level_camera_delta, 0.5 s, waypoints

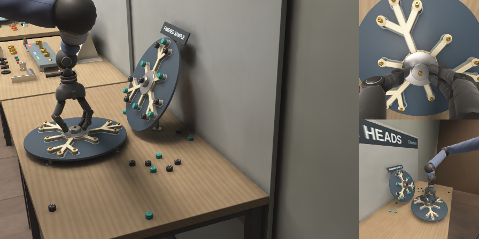R -416 743 1727, 0 100 0, 86 0 50, 45, tips 0 -34 176, 15 31 177, -15 35 179. Base. Camera 822, -1 39 92, 100 2 0

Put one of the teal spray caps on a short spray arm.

R552473459500500500477t500512499i500495500m500488498 B500500501
